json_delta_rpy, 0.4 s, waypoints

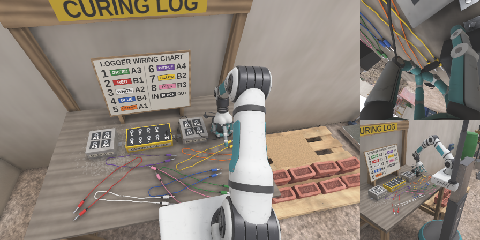R 526 -172 92, -47 -4 -88, 8 -100 0, 2, tips 0 -11 133, 95 -31 143, 7 9 132, -4 3 134, -92 -30 144. Base. Camera 20 172 896, 63 -12 -76, -18 -98 0

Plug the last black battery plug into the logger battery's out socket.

{"arm": {"position": {"x": 19.1, "y": -1.3, "z": 14.7}, "rotation": {"roll": 1.6, "pitch": -15.2, "yaw": -0.2}, "grip": 0.00, "thumb": {"thumb_x": 0.0, "thumb_y": 4.1, "thumb_z": -3.2}, "index": {"index_x": 0.2, "index_y": -0.2, "index_z": -0.2}, "middle": {"middle_x": -2.1, "middle_y": -2.2, "middle_z": -2.2}, "ring": {"ring_x": 3.1, "ring_y": -2.1, "ring_z": -2.2}, "little": {"little_x": -2.1, "little_y": -1.1, "little_z": -1.5}}, "base": {"forward": 0.0, "left": 0.1, "turn_left": 0.0}}
